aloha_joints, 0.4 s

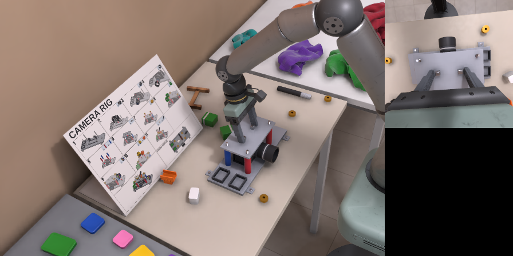R joints -16 28 -10 107 7 59 1, 472 67 110, -24 0 -97, -1 100 0, 74. Torso joints 485. Base. Camera -24 941 1063, 47 -57 -68, -83 -55 -10
[-0.283, 0.488, -0.182, 1.873, 0.128, 1.036, 0.023, 0.68, 0.485, 0.000, 0.000, 0.000]

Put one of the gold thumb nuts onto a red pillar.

[-0.348, 0.386, -0.170, 1.936, 0.120, 1.046, 0.104, 0.38, 0.485, 0.000, 0.000, 0.000]
